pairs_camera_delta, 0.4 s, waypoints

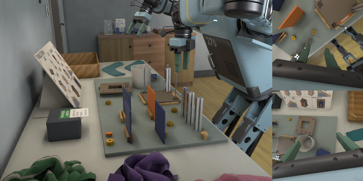R -13 -315 1415, -48 88 2, -47 -27 84, 110. L 181 -90 1021, 2 94 33, 68 -26 68, 43. Base. Camera 449, -2 -95 -32

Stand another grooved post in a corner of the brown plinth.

R: position x=+0 y=+1 z=+0 rotation rx=+0.2 ry=+0.0 rz=+0.0 | L: position x=+16 y=+48 z=-104 rotation rx=+0.1 ry=+27.2 rz=+9.4 | base forward=+0 left=+0 turn_left=+0.0
